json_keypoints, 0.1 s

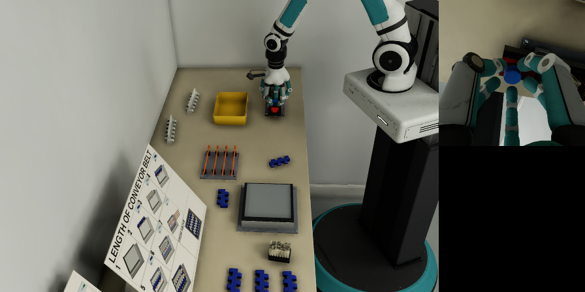R 335 -300 89, 0 0 -100, -90 -44 0, 35, tips 0 -25 147, 24 -8 147, 15 20 146, -15 21 147, -25 -8 147. Base. Camera 942 1064 1056, -20 -75 -62, -95 31 -6
{"arm": {"points": [334.4, -300.2, 208.6, 359.3, -288.2, 88.7, 310.2, -311.9, 88.5], "thumb": [0.0, -25.2, 146.9], "index": [24.5, -7.9, 146.8], "middle": [14.9, 20.2, 146.3], "ring": [-15.0, 20.6, 146.6], "little": [-24.6, -8.0, 146.9]}, "base": [0.0, 0.0, 0.000]}

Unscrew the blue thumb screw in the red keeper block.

{"arm": {"points": [334.6, -299.7, 207.9, 362.3, -298.0, 88.0, 307.4, -301.2, 87.8], "index": [25.6, -8.0, 146.5], "middle": [15.7, 21.4, 145.9], "ring": [-14.9, 20.5, 146.7], "little": [-24.5, -7.8, 146.9]}, "base": [-0.1, 0.1, 0.000]}
